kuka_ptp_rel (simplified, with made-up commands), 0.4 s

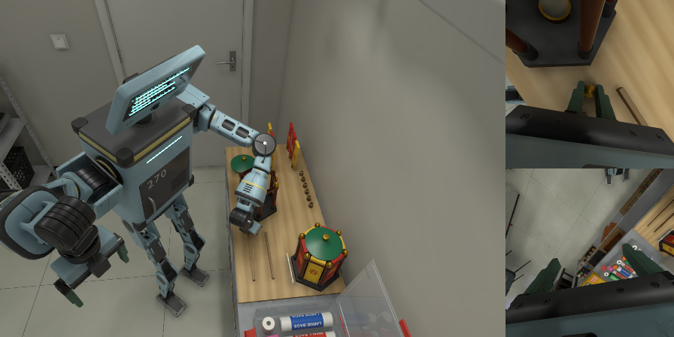R joints 165 52 -132 75 -58 115 -165, 379 -453 592, 0 0 -100, 0 100 0, 110. L joints 85 18 -118 93 68 -90 -11, 392 177 33, 4 50 -86, 100 -8 0, 20. Torso joints 516. Base. Camera 801 -552 1273, -36 60 -72, 83 55 4

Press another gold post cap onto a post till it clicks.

R: PTP_REL {A1 -0.06, A2 -0.02, A3 -0.01, A4 0.00, A5 0.01, A6 -0.02, A7 0.01}
L: PTP_REL {A1 6.45, A2 2.65, A3 2.91, A4 6.62, A5 6.41, A6 -4.91, A7 2.94}
L: GRIP(0.0)
